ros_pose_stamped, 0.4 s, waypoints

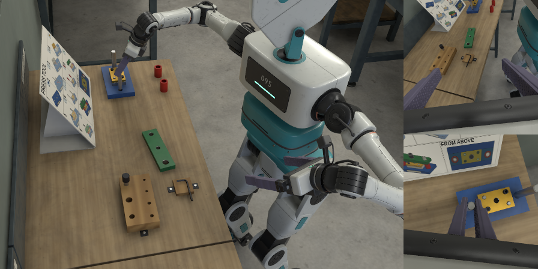R 379 -572 112, 35 -30 -89, -65 -76 0, 15. L 361 278 320, 9 -82 -57, -100 -5 -7, 128. Base. Camera 1033 856 1220, -45 -59 -68, -83 56 6
right_pose: {position: {x: 0.3785, y: -0.5724, z: 0.1121}, orientation: {x: 0.911, y: -0.337, z: 0.221, w: 0.083}}
right_gripper: {position: 0.0146}
left_pose: {position: {x: 0.3614, y: 0.2775, z: 0.3204}, orientation: {x: 0.631, y: -0.622, z: 0.359, w: 0.294}}
left_gripper: {position: 0.1280}
base: {forward: 0.0000, left: 0.0000, turn_left: 0.000}

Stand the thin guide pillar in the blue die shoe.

right_pose: {position: {x: 0.3785, y: -0.5724, z: 0.1021}, orientation: {x: 0.911, y: -0.338, z: 0.220, w: 0.083}}
right_gripper: {position: 0.0007}
left_pose: {position: {x: 0.3608, y: 0.2777, z: 0.3207}, orientation: {x: 0.631, y: -0.622, z: 0.359, w: 0.294}}
base: {forward: -0.0002, left: -0.0001, turn_left: 0.000}
